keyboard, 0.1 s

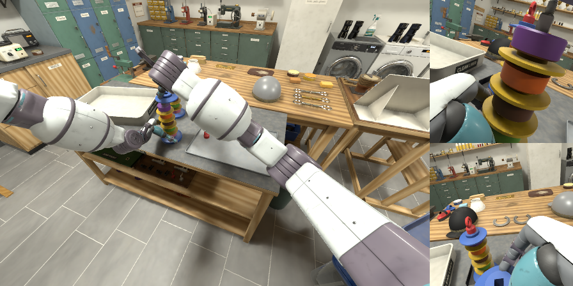R -199 321 624, -56 75 35, 53 -1 85, 26, tips 24 25 153, 22 88 155, 9 56 79. L -233 549 641, 65 64 40, 45 10 -89, 119, tips 21 14 152, 30 -130 154, 6 -130 154. Base. Head -2 45. Camera 599, 0 70 71, 100 0 0

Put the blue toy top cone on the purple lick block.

R> a7 w4 x15
